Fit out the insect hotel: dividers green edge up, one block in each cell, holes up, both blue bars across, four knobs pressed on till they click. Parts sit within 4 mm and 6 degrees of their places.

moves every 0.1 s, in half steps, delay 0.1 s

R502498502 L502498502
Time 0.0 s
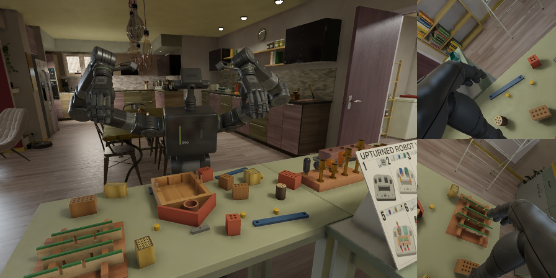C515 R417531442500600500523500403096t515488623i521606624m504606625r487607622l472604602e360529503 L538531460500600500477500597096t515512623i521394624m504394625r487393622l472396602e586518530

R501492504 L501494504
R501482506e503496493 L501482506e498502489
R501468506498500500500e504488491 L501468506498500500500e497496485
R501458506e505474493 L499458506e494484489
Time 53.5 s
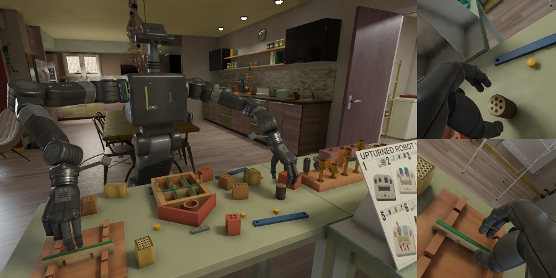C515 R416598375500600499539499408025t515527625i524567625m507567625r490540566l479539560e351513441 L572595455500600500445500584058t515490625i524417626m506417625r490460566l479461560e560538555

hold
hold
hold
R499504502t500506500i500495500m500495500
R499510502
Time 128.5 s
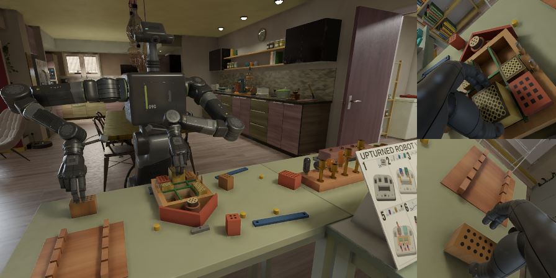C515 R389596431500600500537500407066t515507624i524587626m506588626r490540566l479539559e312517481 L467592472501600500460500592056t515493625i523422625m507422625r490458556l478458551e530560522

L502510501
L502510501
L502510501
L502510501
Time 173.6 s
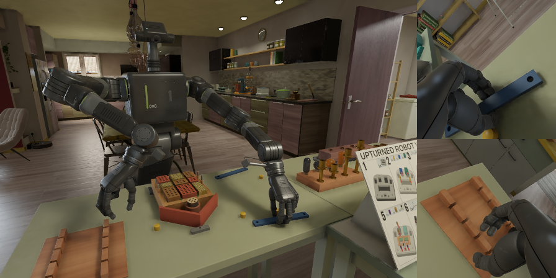C515 R437590395499600500428500431035t515522624i524572625m507572625r490540566l479539560e389505433 L558612417500600500475500597025t515475625i524436626m506435625r491460566l479461559e534545515

Lt500495500i500506500m500505500
Lt500499500i500501500m500505500
Lt501494499i499503499m500502499
Lt501487496i499506497m500504497r500499498l500499498
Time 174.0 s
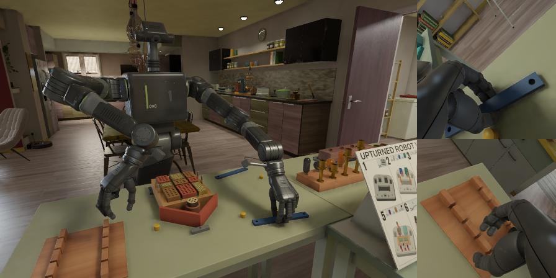C515 R437590395499600500428500431035t515522624i524572625m507572625r490540566l479539560e389505433 L558612417500600500475500597020t515474625i524439626m506439626r491460566l479461559e534545515

Lt502480494i498509497m500506496r500500497l501500497
Lm499507497l501500497
Li498510497m499508497r499500497l501500498
Lr499500497l500500498
Lr500500497l500500498
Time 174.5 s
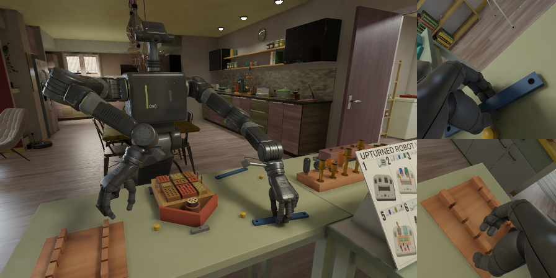C515 R437590395499600500428500431035t515522624i524572625m507572625r490540566l479539560e389505433 L558612417500600500475500597018t515472624i524440626m506439625r490460562l479461556e534545515

L498494504r500500497l500500498
L498488504
L493470505r500499497l500499498
L485452508e531486522
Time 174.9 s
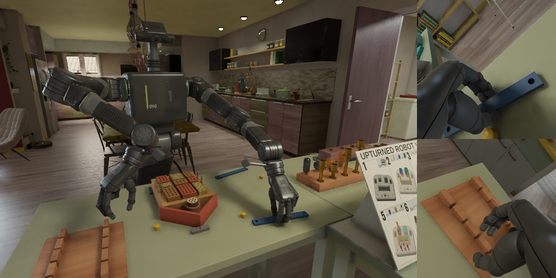C515 R437590395499600500428500431035t515522624i524572625m507572625r490540566l479539560e389505433 L558612418500600500475500597018t515472624i524440626m506439625r490460559l479461554e535545515

L465436516
L447428525500498500500r500499499l500499499
L431424530500496500500
L418428535500494500500
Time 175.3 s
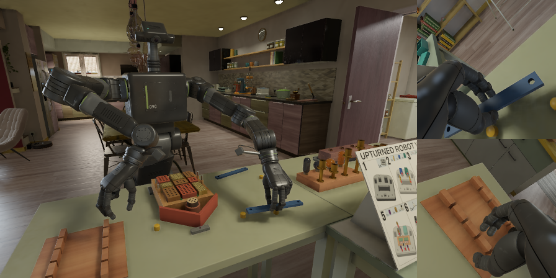C515 R437590395499600500428500431035t515522624i524572625m507572625r490540566l479539560e389505433 L552600420500600500474500597018t515472624i524440626m506439625r490459557l478459552e543543522

L410438537r499499499l500499499
L410452537502496501500
L407468538502494501500e503498504
L407484538
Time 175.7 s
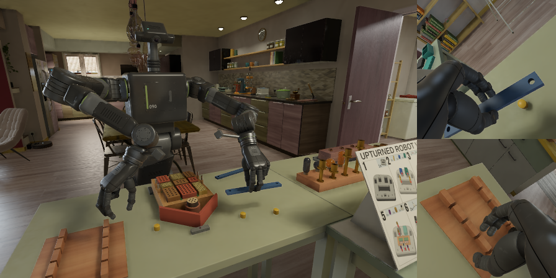C515 R437590395499600500428500431035t515522624i524572625m507572625r490540566l479539560e389505433 L534587427501600499471501596018t515472624i524440626m506439625r490458556l478458551e547542528

L410494537500496500500
L408498536502496501500
L408498536502494501500
L407498538
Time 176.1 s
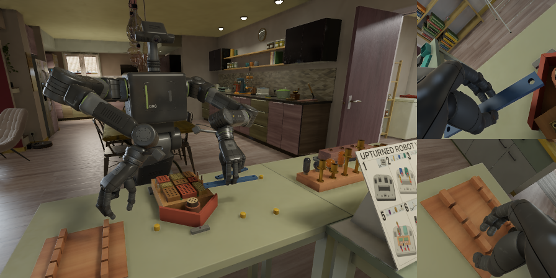C515 R437590395499600500428500431035t515522624i524572625m507572625r490540566l479539560e389505433 L515586435501600500467501595018t515472624i524440626m506439625r490458556l478458551e546544528

L409498539500496500500e477516479
L410498537500496500500e472514475
L411498538500494500500e467516472
L410498537
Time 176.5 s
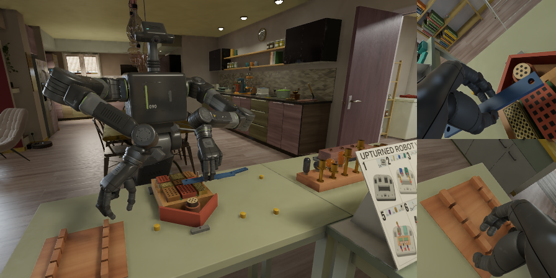C515 R437590395499600500428500431035t515522624i524572625m507572625r490540566l479539560e389505433 L496586443501600500464501593018t515472624i524440626m506439625r490458556l478458551e541548524

L411502538502496501500
L418506535502496501500
L434510529500496500500
L451508522
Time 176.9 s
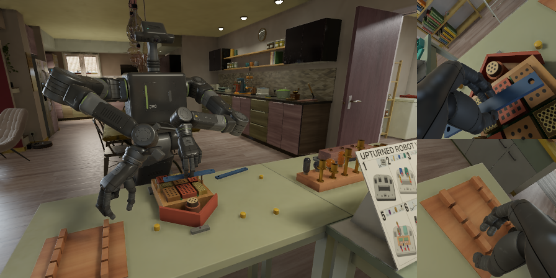C515 R437590395499600500428500431035t515522624i524572625m507572625r490540566l479539560e389505433 L478586450500600500461500592018t515472624i524440626m506439625r490458556l478458551e532552518

L470508514500498500500
L487504509
L496500504
hold
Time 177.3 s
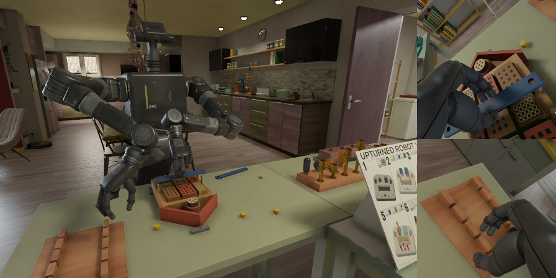C515 R437590395499600500428500431035t515522624i524572625m507572625r490540566l479539560e390505433 L471588453501600500460500591018t515472624i524440626m506439625r490458556l478458551e527555516

hold
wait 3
L503498504
hold
hold
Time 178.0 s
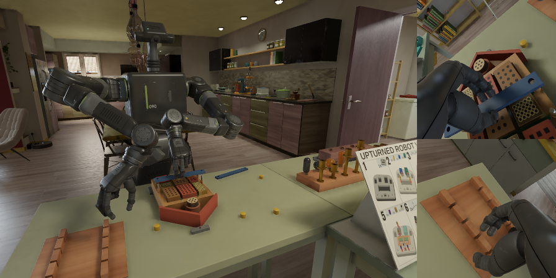C515 R437590395499600500428500431035t515522624i524572625m507572625r490540566l479539560e390505433 L470588453500600500460500591018t515472624i524440626m506439625r490458556l478458551e527555516

hold
L502502501
L503504499499498502500
L503504499497496501500
L501504498
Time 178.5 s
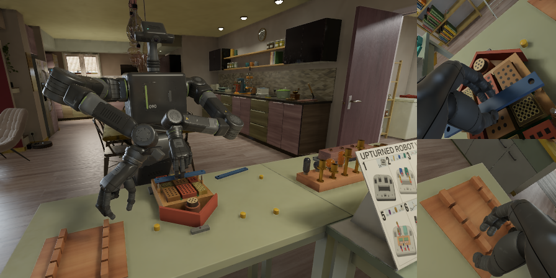C515 R437590395499600500428500431035t515522624i524572625m507572625r490540566l479539560e390505433 L471589453500600500459500591018t515472624i524440626m506439625r490458556l478458551e527556516

hold
hold
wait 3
L501500503
L501504503
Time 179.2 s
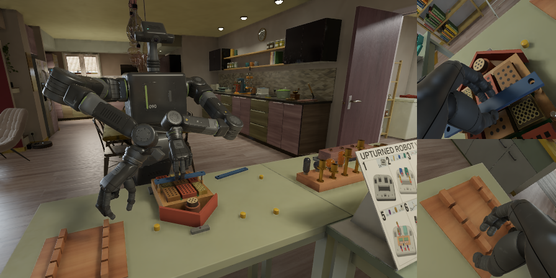C515 R437590395499600500428500431035t515522624i524572625m507572625r490540566l479539560e390505433 L471590452500600499458501591018t515472624i524440626m506439625r490458556l478458551e527556516

L503508504
L503508504
L501508503e502498501
L501508503e502498501
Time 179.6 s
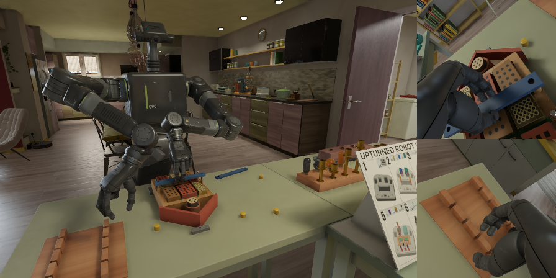C515 R437590395499600500428500431035t515522624i524572625m507572625r490540566l479539560e390505433 L471591452500600499458501591018t515472624i524440626m506439625r490458556l478458551e527557517

L501508503e502502501
L501510503e501504503
L501510503
L501508503t501482495r500499500
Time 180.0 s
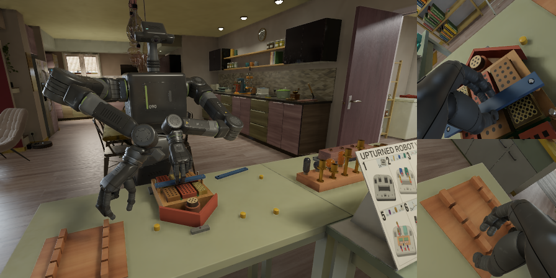C515 R437590395499600500428500431035t515522624i524572625m507572625r490540566l479539560e390505433 L471594452500600499458501591018t515472624i524440626m506439625r490458556l478458551e527557517

L501506503
L501502503
hold
hold
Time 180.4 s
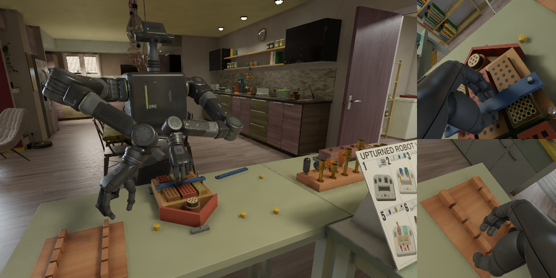C515 R437590395499600500428500431035t515522624i524572625m507572625r490540566l479539560e390505433 L471595452500600499458501591018t514472624i524440626m506439625r490457556l478458551e527558518

hold
R508496506
R516494513
R536494522
R550500530
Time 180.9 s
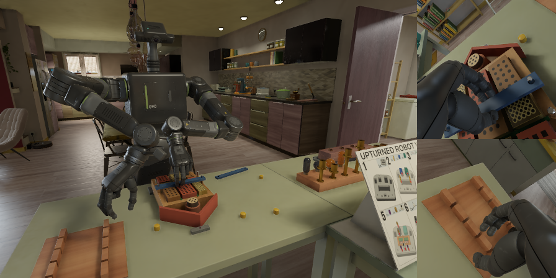C515 R439590396499600500428500431035t515522624i524572625m507572625r490540566l479539560e391505433 L471595452500600499458501591018t514472624i524440626m506439625r490457556l478458551e527558518

R561522535
R560546537
R558560536
R554560534
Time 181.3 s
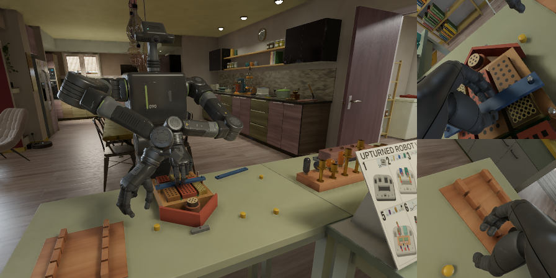C515 R450595403499600500428500431035t515522624i524572625m507572625r490540566l479539560e401509434 L471595452500600499458501591018t514472624i524440626m506439625r490457556l478458551e527558518

R541546525
R525528517
R512510508
R502502505
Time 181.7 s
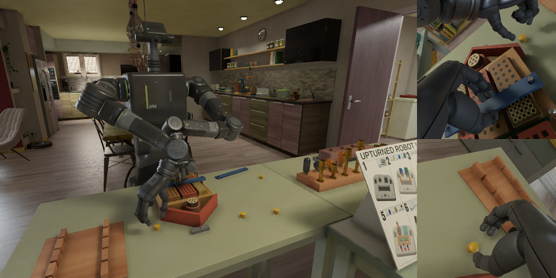C515 R459605407499600500428499431035t515522624i524572625m507572625r490540566l479539560e411517437 L471595452500600499458501591018t514472624i524440626m506439625r490457556l478458551e527558518

R499498502
hold
Lt501486497i499507498m500506498
Lt500495499i500502499m500502499
L499500502t500501500i500499500m500499500
